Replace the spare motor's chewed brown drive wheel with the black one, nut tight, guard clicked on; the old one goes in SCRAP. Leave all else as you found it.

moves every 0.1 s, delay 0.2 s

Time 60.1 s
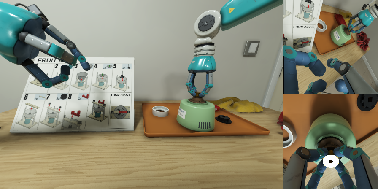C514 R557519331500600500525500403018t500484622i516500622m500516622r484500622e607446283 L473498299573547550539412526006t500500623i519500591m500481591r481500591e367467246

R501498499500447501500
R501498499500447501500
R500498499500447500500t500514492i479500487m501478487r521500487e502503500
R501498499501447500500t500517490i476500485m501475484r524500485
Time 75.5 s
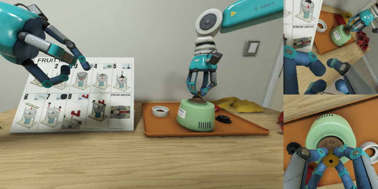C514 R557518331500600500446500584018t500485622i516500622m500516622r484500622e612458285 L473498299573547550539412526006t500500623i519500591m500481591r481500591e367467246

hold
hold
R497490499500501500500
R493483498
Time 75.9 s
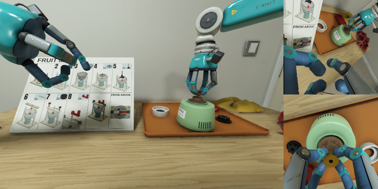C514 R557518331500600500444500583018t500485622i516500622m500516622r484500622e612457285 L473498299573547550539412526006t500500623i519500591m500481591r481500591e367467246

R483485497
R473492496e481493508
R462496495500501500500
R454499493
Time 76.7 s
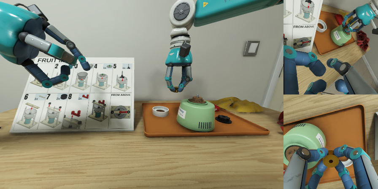C514 R533515328500600500446500584018t500485622i516500622m500516622r484500622e597455291 L473498299573547550539412526006t500500623i519500591m500481591r481500591e367467246

R485545497
R489546497e488523506
R493540497e492520504
R497531498501501501500e494518503
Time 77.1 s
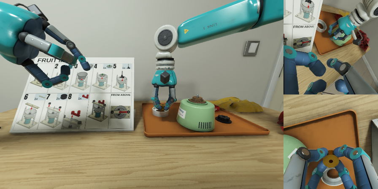C514 R523533327500600500447501584018t500485622i516500622m500516622r484500622e588464296 L473498299573547550539412526006t500500623i519500591m500481591r481500591e367467246

R500521499e497512502
R500513499500500500500
R500505499
hold
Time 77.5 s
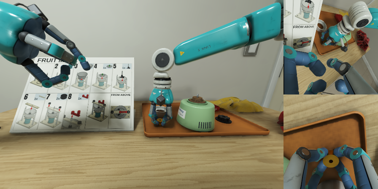C514 R522546327500600500447500585018t500485622i516500622m500516622r484500622e585471297 L473498299573547550539412526006t500500623i519500591m500481591r481500591e367467246

hold
R500499499500501500500t500516491i478500487m500477486r522500487
Rt500506498i492500497m500491497r508500497
R500499500500502500500t500499500i501500500m500501500r499500500
Rt500498500i502500500m500502500r498500500
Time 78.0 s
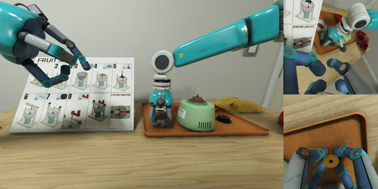C514 R522547326500600500448500585018t500484622i516500622m500516622r484500622e584472297 L473498299573547550539412526006t500500623i519500591m500481591r481500591e367467246

R501498499500502500500t500497499i503500499m500503499r497500499
R501496499t500496500i504500500m500504500r496500500
R500487499500502500500t500487500i513500500m500513500r487500500
R500477499500502500500t500487500i512500501r488500501
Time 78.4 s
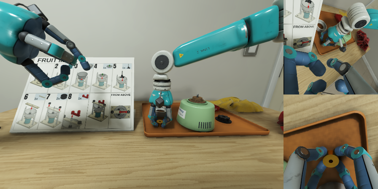C514 R522546326500600500450500586024t500482623i519500622m500519623r481500622e585471297 L473498299573547550539412526006t500500623i519500591m500481591r481500591e367467246

R504464500500502500500t500490500i510500501r490500501
R508455501500503500500m500505500
R512451502500503500500
R516453501500502500500
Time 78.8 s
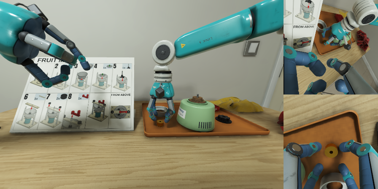C514 R523537326500600500452500588047t500469623i530500623m500530623r470500623e586467296 L473498299573547550539412526006t500500623i519500591m500481591r481500591e367467246

R524460502500502500500i501500500
R533470504500503500500
R541483505500503500500e529490488
R545493505500502499500
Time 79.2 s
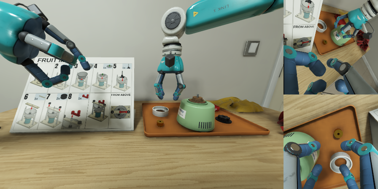C514 R530518327500600500456500590051t500468623i532500623m500532623r468500623e593457293 L473498299573547550539412526006t500500623i519500591m500481591r481500591e367467246

R543498505500502499500
R537501504500503500500
R527502503500503500500
R517503501500502500500
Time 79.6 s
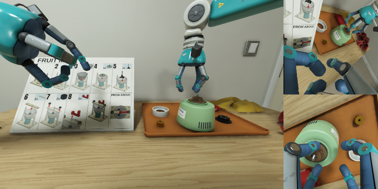C514 R548514330500600500459500591051t500468623i532500623m500532623r468500623e606455287 L473498299573547550539412526006t500500623i519500591m500481591r481500591e367467246

R508502500
hold
hold
hold
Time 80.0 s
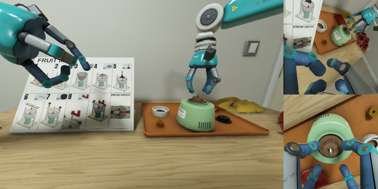C514 R557516331500600500462500593051t500468623i532500623m500532623r468500623e612456285 L473498299573547550539412526006t500500623i519500591m500481591r481500591e367467246

R500506499500499500500
R500515499500498500500
R500517499500497500500
R499513499
R499506499500499500500
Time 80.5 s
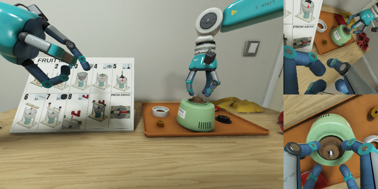C514 R557519331500600500461500592051t500468623i532500623m500532623r468500623e612457285 L473498299573547550539412526006t500500623i519500591m500481591r481500591e367467246

hold
hold
Rt500504500i496500500m500496500r504500500
Rt500512500i488500500m500488500r512500500
Ri488500500r512500500
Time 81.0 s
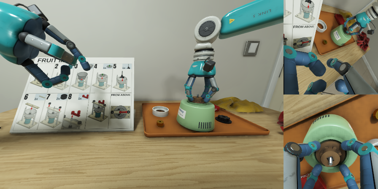C514 R557523331500600500459500591051t500468623i532500623m500532623r468500623e612459286 L473498299573547550539412526006t500500623i519500591m500481591r481500591e367467246

Rt500512500i488500500m500488500r512500500
Rt500505498i491500497m500491497r509500497
Rt500513493i480500489m500480489r520500489
Rt500520487i470500480m500469480r530500480
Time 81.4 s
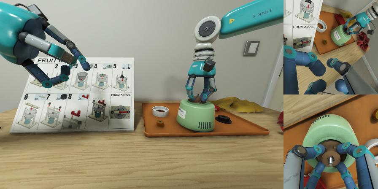C514 R557523331500600500459500591033t500478624i523500624m500524624r477500624e612459286 L473498299573547550539412526006t500500623i519500591m500481591r481500591e367467246

Rt500521488i470500481r530500480
Ri471500482m500471482r529500482
hold
R500499499
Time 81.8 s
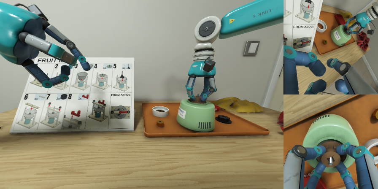C514 R557523331500600500459500591030t500479622i522500623m500522622r478500623e612459286 L473498299573547550539412526006t500500623i519500591m500481591r481500591e367467246

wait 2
R500490499
R501481500
R502475501e499487497
R504475503501501500500
R510482509501507500500
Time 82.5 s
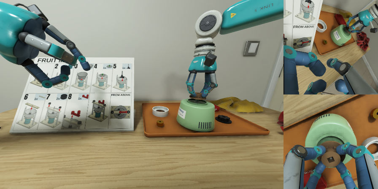C514 R557518331500600500459500591030t500479622i522500623m500522622r478500623e612458285 L473498299573547550539412526006t500500623i519500591m500481591r481500591e367467246

R515490516501514501500
R519496520501518501500
R521498522502518500500
R522499522502518500500
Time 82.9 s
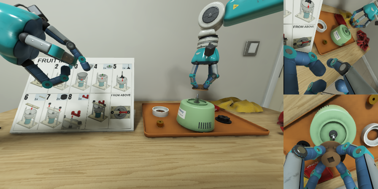C514 R562512336499600501472499596030t500479622i522500623m500522622r479500623e613455284 L473498299573547550539412526006t500500623i519500591m500481591r481500591e367468246

R522500522502518501500
R521502522502518501500
R520505521502518500500
R520509520502518500500
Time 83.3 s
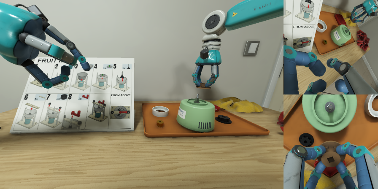C514 R571512347499600504499496600030t500479622i522500623m500522622r479500623e613456284 L473498299573547550539412526006t500500623i519500591m500481591r481500591e367468246

R519512519502517501500
R518515518502518501500
R517518517502518500500
R515519517502518500500
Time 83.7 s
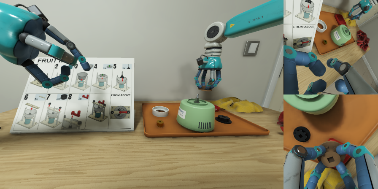C514 R580517356499600506526494596030t500479622i522500623m500522622r479500623e611460286 L473498299573547550539412526006t500500623i519500591m500481591r481500591e367468246

R515520516502518501500
R515520515503517501500
R516521515502517500500
R513522513502515500500
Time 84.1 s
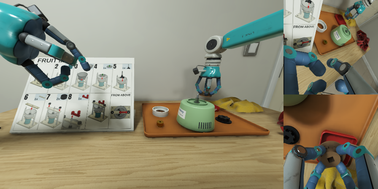C514 R587526363500600509552492585030t500479622i522500623m500522622r479500623e608466289 L473498299573547550539412526006t500500623i519500591m500481591r481500591e367468246

R510524511502512501500
R507524506501507501500
R503523501
R500518499
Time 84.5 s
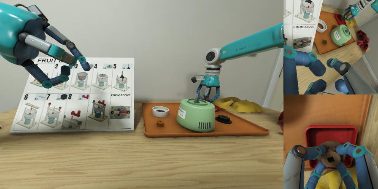C514 R592537369501599511568491573030t500479622i522500623m500522622r479500623e604473292 L473498299573547550539412526006t500500623i519500591m500481591r481500591e367468246

R500512499
hold
R499500499
hold
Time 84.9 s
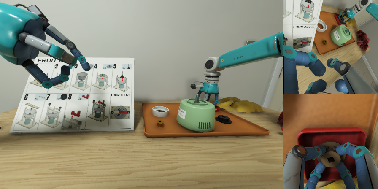C514 R592544369501599511569491572030t500479622i522500623m500522622r479500622e602478293 L473498299573547550539412526006t500500623i519500591m500481591r481500591e367468246

hold
R500500499500501500500t500515493i477500488m500477488r523500488
Rt500505498i492500497m500491497r508500497
R500499499500501500500t500499500i501500500m500501500r499500500
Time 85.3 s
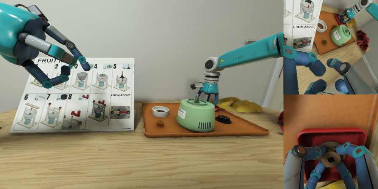C514 R592544369501599511569491572030t500479622i522500623m500522623r478500622e602478293 L473498299573547550539412526006t500500623i519500591m500481591r481500591e367468246

R500499499500502500500t500498500i502500500m500502500r498500500
Rt500497500i503500500m500503500r497500500
R499496499500501500500t500496500i503500500m500503500r496500500
R500488499t500491500i508500500m500507500r491500500
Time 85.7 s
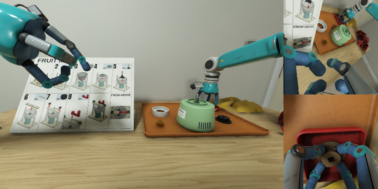C514 R592544369501599511571491570035t500476622i524500623m500525623r476500623e602478293 L473498299573547550539412526006t500500623i519500591m500481591r481500591e367468246

R500479498500501500500t500493501r493500500
R500477493
R500479485499501500500e518480492
R499487475498502500500t500499500e524480486
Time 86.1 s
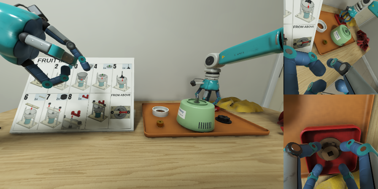C514 R592539369502599511572491569048t500469623i531500623m500531623r469500623e603476292 L473498299573547550539412526006t500500623i519500591m500481591r481500591e367468246

R498495465497503501500e529483483
R498500456496503501500
R498500453497503501500
R497504456497503501500
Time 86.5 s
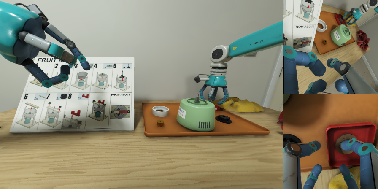C514 R592535357501600508574494567051t500468623i532500623m500532623r468500623e613467287 L473497299573547549539412526006t500500623i519500591m500481591r481500591e367467246

R497507463496503501500
R498507475496502501500
R499505484496502501500
R500502491
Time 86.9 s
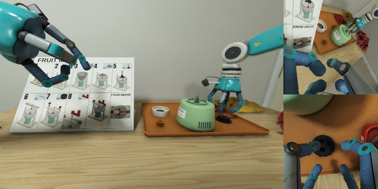C514 R591537339501600503577498564051t500468623i532500623m500532623r468500623e624463278 L473497299573547550539412526006t500500623i519500591m500481591r481500591e367467246

hold
hold
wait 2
R500506500
R500514500500499500500
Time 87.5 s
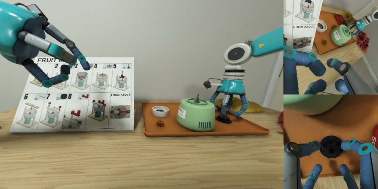C514 R591539336500600500578500563051t500468623i532500623m500532623r468500623e626464277 L473497299573547550539412526006t500500623i519500591m500481591r481500591e367467246

R501515500500498500500
R502511500500498500500
R501506500
hold
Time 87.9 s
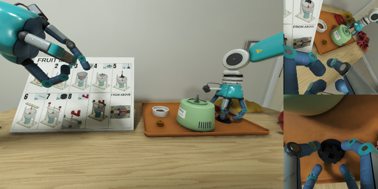C514 R591544336500600500577500564051t500468623i532500623m500532623r468500623e625466278 L473497299573547550539412526006t500500623i519500591m500481591r481500591e367467246

hold
R500498499
Rt500504500i496500500m500496500r504500500
Rt500512500i488500500m500488500r511500500
Rt500512500m500488500r511500500
Rt500512500i488500500m500488500r512500500
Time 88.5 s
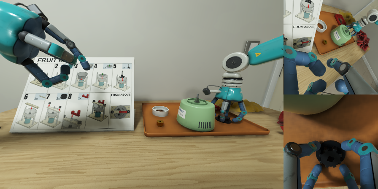C514 R591545337500600500576500565048t500469623i531500623m500531623r469500623e625467278 L473497299573547550539412526006t500500623i519500591m500481591r481500591e367467246

Rt500503499i495500498m500495498r505500499
Rt500510494i484500492m500483491r515500492
Rt500518489i473500484m500472483r526500484
Rt500522487i470500481m500469480r529500481
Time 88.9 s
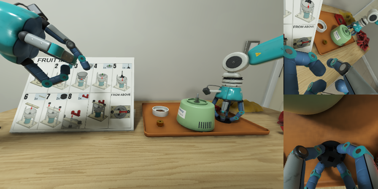C514 R591545337500600500576500565032t500478624i523500624m500524624r477500624e625467278 L473497299573547550539412526006t500500623i519500591m500481591r481500591e367467246

Rt500521488i471500482m500470482r528500483
Rt500520489
Ri472500483
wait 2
R500488499500496500500
R499475499500492500500
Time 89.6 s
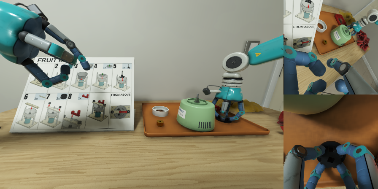C514 R591545337500600500576500565030t500479622i522500622m500522622r479500622e625467278 L473497299573547550539412526006t500500623i519500591m500481591r481500591e367467246

R496462499501491500500
R493453499500491500500
R490449498500491500500e497477496
R486451497500491500500
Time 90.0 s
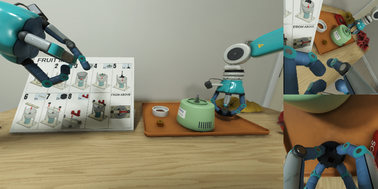C514 R590536337500600500570500571030t500479622i522500622m500522622r479500622e626463276 L473497299573547550539412526006t500500623i519500591m500481591r481500591e367467246

R478459495500491500500
R468468494500491500500
R459481493500490500500
R454492491500490500500
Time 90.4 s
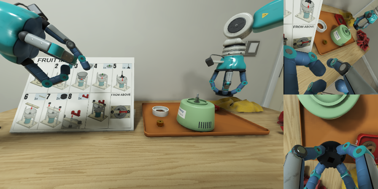C514 R582515335500600500558500581030t500479622i522500622m500522622r479500622e622453276 L473497299573547550539412526006t500500623i519500591m500481591r481500591e367467246

R456499492500491500500
R462501493500491500500e480497513
R473504495500491500500
R484505496500492500500
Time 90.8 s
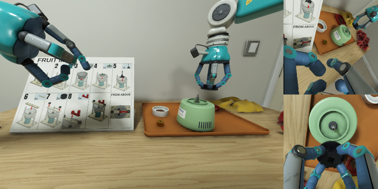C514 R563512332500600500545499589030t500479622i522500622m500522622r479500622e614452282 L473497299573547550539412526006t500500623i519500591m500481591r481500591e367467246

R493504497500495501500
R498500499
hold
hold
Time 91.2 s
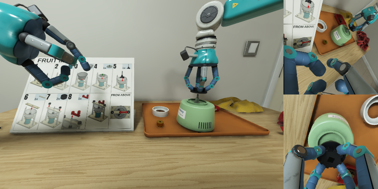C514 R557514331500600500537500593030t500479622i522500622m500522622r479500622e611453284 L473498299573547550539412526006t500500623i519500591m500481591r481500591e367468246

R500501499500502500500
R500504499500504500500
R500506499
R500506499500501500500
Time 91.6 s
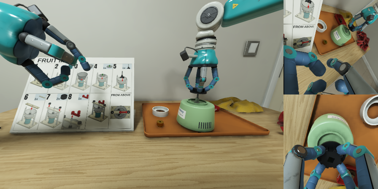C514 R557515331500600500539500592030t500479622i522500622m500522622r479500622e612453284 L473498299573547550539412526006t500500623i519500591m500481591r481500591e367468246

R500506499
R500506499
R500505499
R500504499
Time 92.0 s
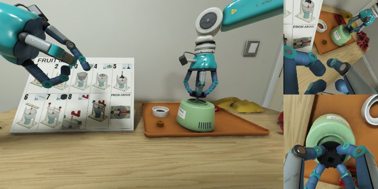C514 R557518331500600500540500592030t500479622i522500622m500522622r479500622e612454285 L473498299573547550539412526006t500500623i519500591m500481591r481500591e367468246

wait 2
R500499499
R500498499
R500499499
R500501499
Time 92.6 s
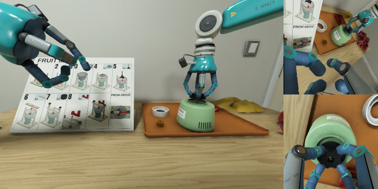C514 R557519331500600500540500592030t500479622i522500622m500522622r479500622e612455285 L473498299573547550539412526006t500500623i519500591m500481591r481500591e367467246

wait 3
R501499499
R501498499
R501499499
R500500499
R500500500
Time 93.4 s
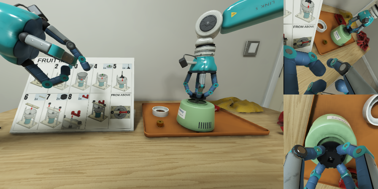C514 R557520331500600500540500592030t500479622i522500622m500522622r479500622e612455285 L473498299573547550539412526006t500500623i519500591m500481591r481500591e367468246

hold
R500499499
hold
R500499499
R500501500
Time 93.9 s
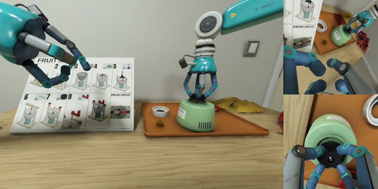C514 R557520331500600500540500592030t500479622i522500622m500522622r479500622e612456285 L473498299573547550539412526006t500500623i519500591m500481591r481500591e367468246

R500504500
R500505499
R500504499
R500503499
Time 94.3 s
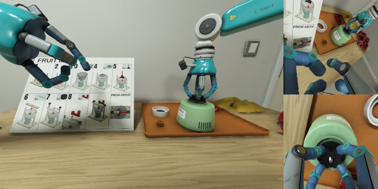C514 R557522331500600500540500592030t500479622i522500622m500522622r479500622e612457285 L473498299573547550539412526006t500500623i519500591m500481591r481500591e367468246

R500502499
R500501499
hold
hold
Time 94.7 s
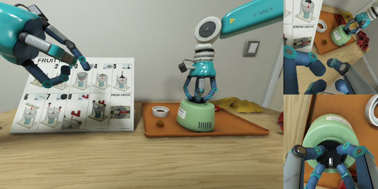C514 R557523331500600500540500592030t500479622i522500622m500522622r479500622e612457285 L473498299573547550539412526006t500500623i519500591m500481591r481500591e367468246

Rt500515492i478500488m501477487r521500489
R500499499500499499500t500505498i492500497m500491497r508500497
Rt500499500i501500500m500501500r499500500
R500499499500498500500t500498500i502500500m500502500r498500500
R500498499t500497500i503500500m500503500r497500500
R501496500500498500500t500496500i504500500m500504500r497500500
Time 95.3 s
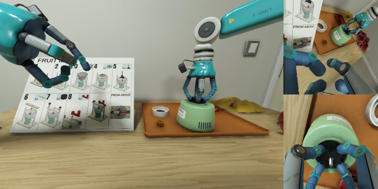C514 R557523331500600500538500592034t500477622i524500623m500524623r476500622e611457285 L473498299573547550539412526006t500500623i519500591m500481591r481500591e367468246

R500489500t500494500i506500500m500506500r494500500
R499481499500499500500
R494478498
R487481498500499500500r498500500
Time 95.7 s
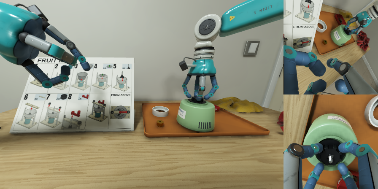C514 R557521331500600500537500593043t500472623i528500623m500528623r473500622e611457285 L473498299573547550539412526006t500500623i519500591m500481591r481500591e367468246

R477489496t500499501r499500501e484493506
R468495495500499500500e478495509
R460499494500499500500e473497511
R456502494
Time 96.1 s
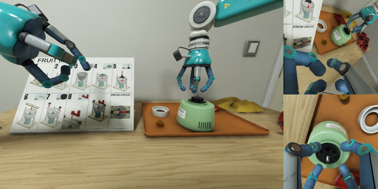C514 R549514330500600500535500594047t500470623i530500623m500530623r470500623e608453286 L473498299573547550539412526006t500500623i519500591m500481591r481500591e367467246

R458510494500499500500
R463519494
R473530495500498501500
R482537497
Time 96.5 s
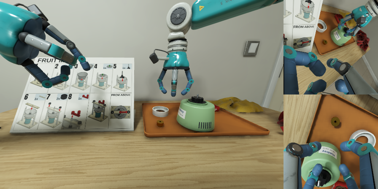C514 R531518328501600500534500594048t500469623i530500623m500530623r470500623e595453292 L473498299573547550539412526006t500500623i519500591m500481591r481500591e367467246

R489537498
R492532498501499500500
R494523498
R496514498500499500500
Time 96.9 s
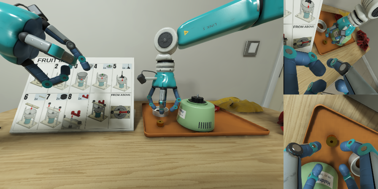C514 R523534327500600500533500595048t500469623i530500623m500530623r470500623e587462295 L473498299573547550539412526006t500500623i519500591m500481591r481500591e367467246

R498507499
hold
hold
hold
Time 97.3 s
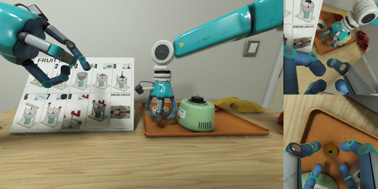C514 R522540327500600500531500595048t500469623i530500623m500530623r470500623e584466297 L473498299573547550539412526006t500500623i519500591m500481591r481500591e367467246

R500506499t500503499i497500500m500497500r504500499
R501514499t500511496i487500496m500486496r515500495
R501515499t500504499i496500499m500495499r505500499
R500511499t500511497i485500495m500485495r515500495
R500506499t500496502i505500502m500505502r494500502
